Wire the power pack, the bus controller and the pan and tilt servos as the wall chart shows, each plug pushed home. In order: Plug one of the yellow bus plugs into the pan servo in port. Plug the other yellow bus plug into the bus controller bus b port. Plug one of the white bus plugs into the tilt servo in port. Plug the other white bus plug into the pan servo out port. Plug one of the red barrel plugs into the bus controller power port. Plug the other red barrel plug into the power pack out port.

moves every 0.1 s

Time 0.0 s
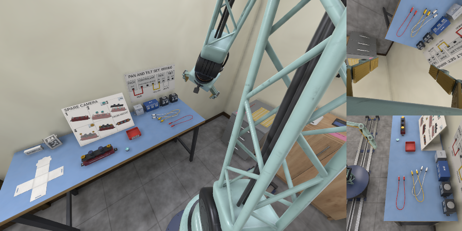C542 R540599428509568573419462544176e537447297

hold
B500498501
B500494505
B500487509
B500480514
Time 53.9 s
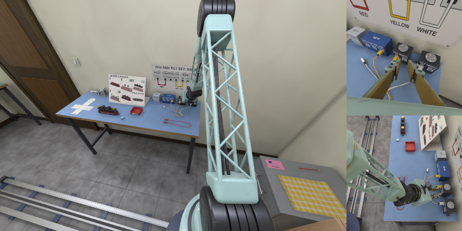C542 R525678508485571569599506516027e538511400

R465501503500480504500
R466502503500480504500
R465502503499480504500
R465501503499480504500
R465502503498480504500
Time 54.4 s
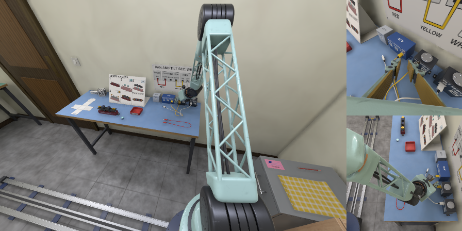C542 R506678510460571558587510548027e540516403

R464502503498480504500
R464502503499480503500
R464503503499479503500
R465504504498480503500
R467507504498482503492
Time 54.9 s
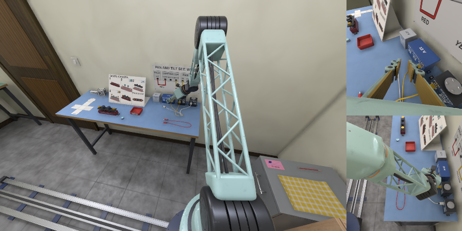C541 R486679512440571537564515575027e537525409

R474512504499487503500
R485516503500493502500
R493513502
R498508501
R500503501
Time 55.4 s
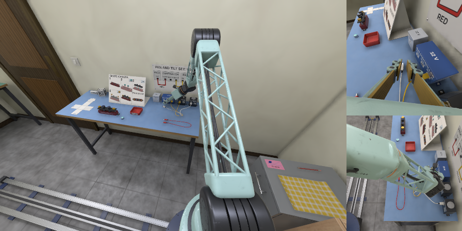C542 R479685513434570528554517583019e535535414

hold
hold
hold
hold
R498501498503500499500
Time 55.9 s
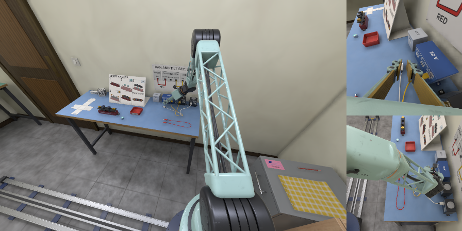C542 R479686513434570528554517583019e536535414

R496502496506500496500
R494502493510501493500
R493501491513501491500
R493502489513501491500
R493504490512501491500
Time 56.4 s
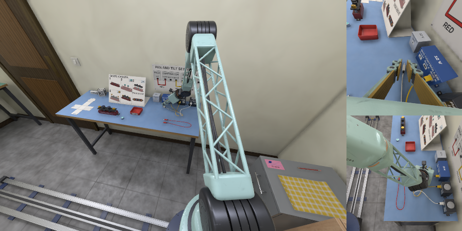C542 R475687509443570544555492583019e529528410

R495507493509500493500
R497510495505500495500
R499512498505500496500
R498510498507500495500
R499508500509500493500
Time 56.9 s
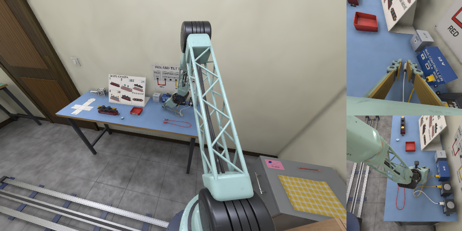C542 R474691507450568554553475581019e523528410

R500505501511501492500
R501506502513501491500
R501507503514501489500
R501507503511501491500
R502506503501501498500
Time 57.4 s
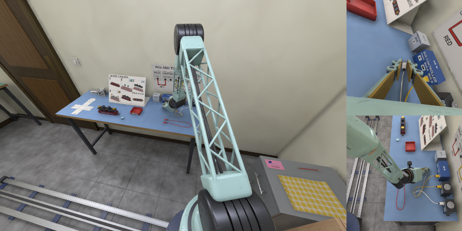C541 R475693508460561569548450572020e516530410

R503505503492500505500
R504503502487500508500
R505501502486500509500
R505501502486500509500
R506501503486499509500
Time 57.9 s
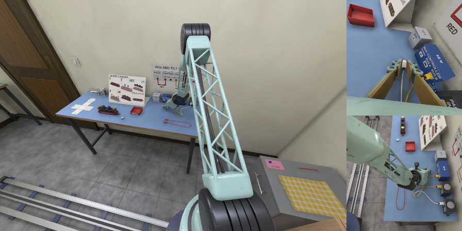C542 R477694509451568554554475580019e523530411

R505501503486499509497
R504502503486499509500
R503502503487499509500
R503502502492500506500
hold
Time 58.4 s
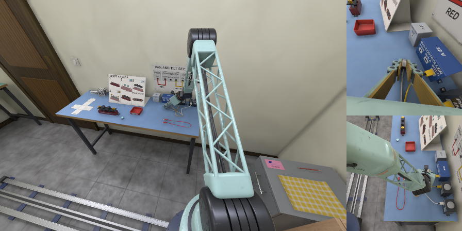C542 R479694510441571539555499583017e531535414

hold
R500501500500500500492
R500501500500500500492
R500501500500500500492
hold
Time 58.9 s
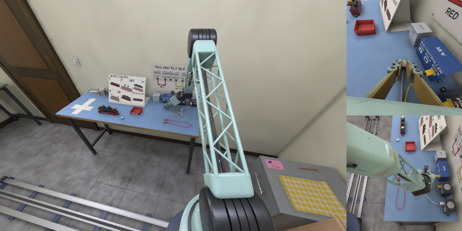C541 R479694510441570540555499583016e531535414

hold
hold
R499491497
R499481494
R503472490500504499500
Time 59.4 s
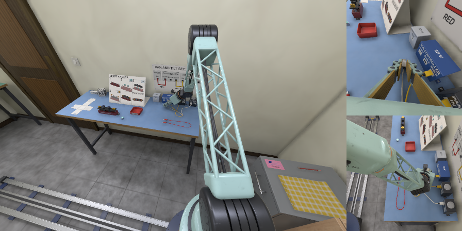C541 R479689509442570541556499583016e531531412

R508472489499508500500
R515482491499513500500
R521494495500516500500
R523501496500518500500
R524500497500519499500
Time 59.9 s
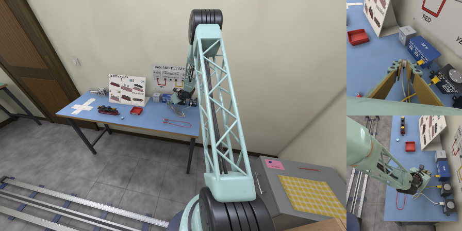C542 R489682505454570555577500564016e531519405

R524501497499519499500
R524502496499519499500
R524501496500520498500
R524500496500520498500
R524501497500520498500
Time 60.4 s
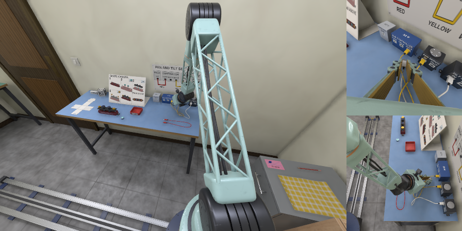C542 R502683503475570567594501534016e527514402

R524501497500520498500
R524502496500520498500
R524501496500520498500
R524501496500521499500
R524501497500521499500
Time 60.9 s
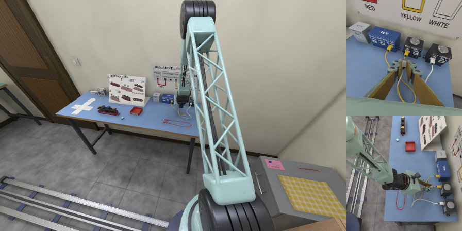C541 R515683500499570571600502499016e521513400

R523502503500519498500
R520503509499516498500
R513504513499510498500
R506504515
R502503511
